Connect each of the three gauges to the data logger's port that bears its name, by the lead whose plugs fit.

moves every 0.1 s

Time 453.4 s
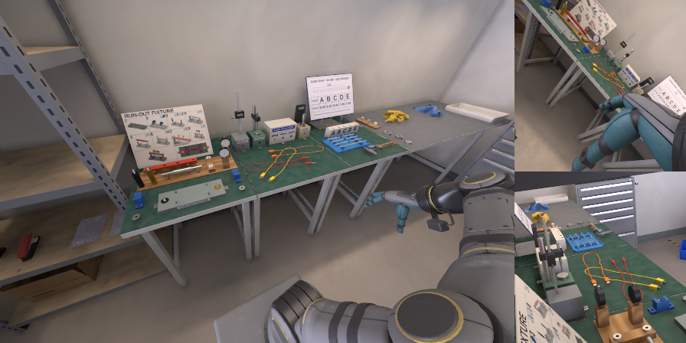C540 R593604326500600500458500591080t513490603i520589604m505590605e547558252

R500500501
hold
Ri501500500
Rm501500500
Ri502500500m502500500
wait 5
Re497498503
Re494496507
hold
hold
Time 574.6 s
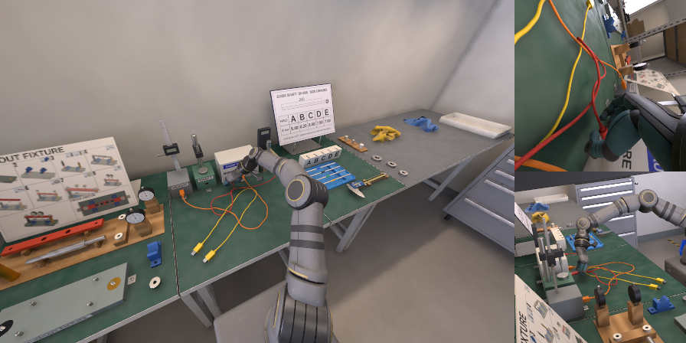C540 R470643400481590539410500457011t515522591i514557592m505536562e533583326

R501500498499500499500
hold
hold
R500499501t500503500i501497500
Rt500505500i501495500
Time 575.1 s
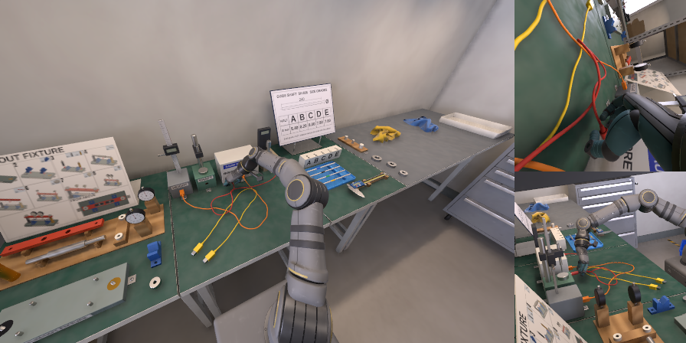C540 R471643400482591538410500457011t515523591i514556592m505536562e533583326

R500499501
R500499501i500495500
Ri500495500
R500499502i500495500
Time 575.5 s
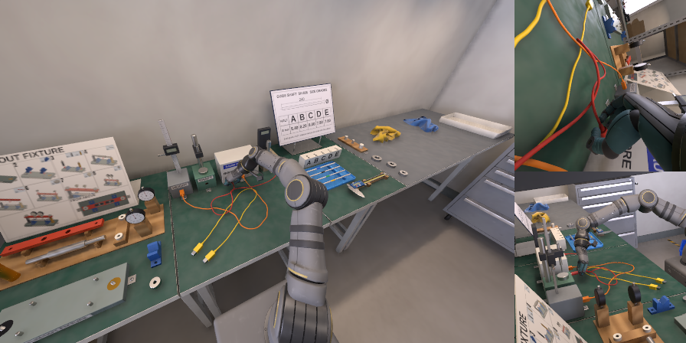C540 R471643400482591538410500457003t515527591i515551592m505536562e533583326

R499499503t500502500i501495500
R497499506t500503500i501495500
R496499507t500504500i501495500
R497499509t500504500i500500499
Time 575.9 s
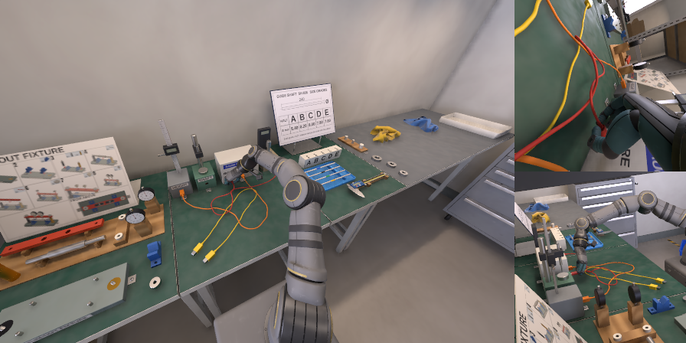C540 R470643402482591538410500457000t515529591i516546592m505536562e532584328

R497499510t499501498i500498498
R496499512t499505496i500494496m500500498
R495499513t499507495i501490495
R495498515t499508496m500500497
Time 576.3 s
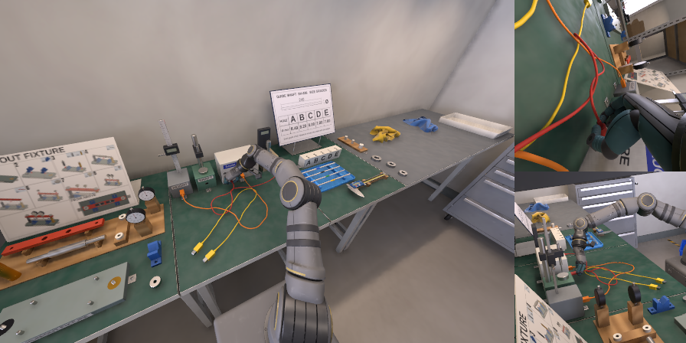C540 R469643403482591537410500457000t517530589i516546591m505536560e530586330

Rm500500497
hold
Rm501500497
hold
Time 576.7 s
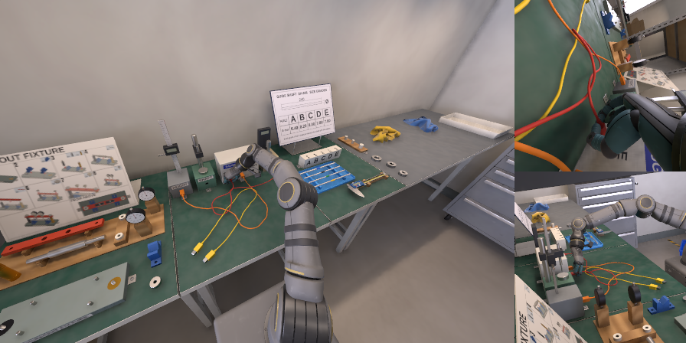C540 R468643405482591538410500457000t518531589i518546591m505536557e528588330

hold
R499497508m500500498
R498497509
R498497510
Rm500501498
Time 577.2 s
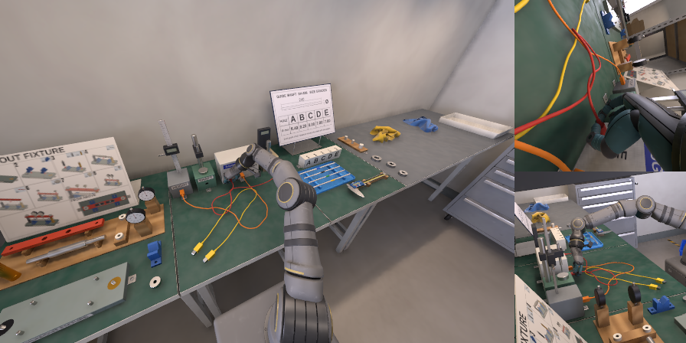C540 R468642406482591538410500457000t518531589i518546591m506537555e528589331

hold
hold
R499498506t497506497
R500498504t497504498i499493497
R500499502t497503499i499494498
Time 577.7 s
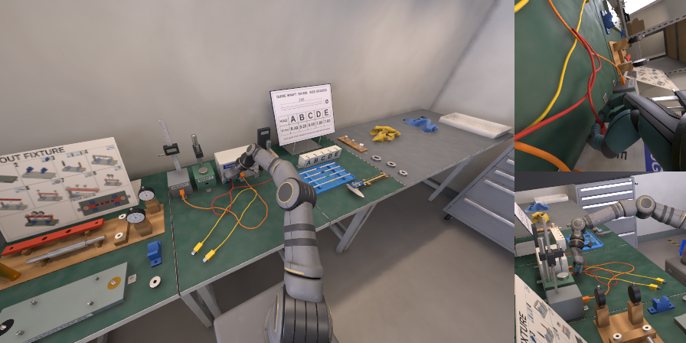C540 R468643406482591538410500457000t518531589i518546591m506538553e528588331

R500499500t497502499i499495498
R501499500
R501499500t498502499i500496498
Ri500497498m500500501
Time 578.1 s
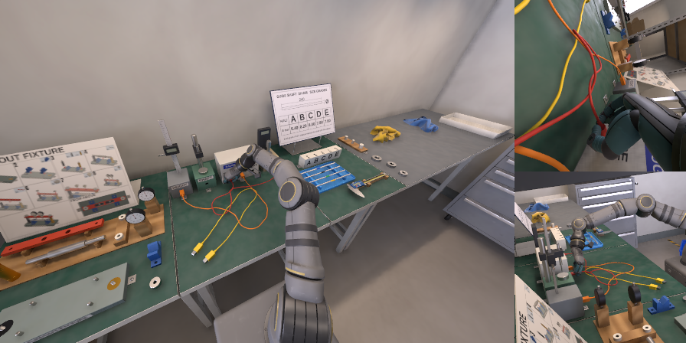C540 R468643404482591538410500457000t516530590i516546592m506538553e529587329

Ri500497499m500500502
Rt499502500
Rm500500502
hold
Rt500501499i501498499
Ri500499500
R501498500t500499500i500501500m500500499
Rt500499500
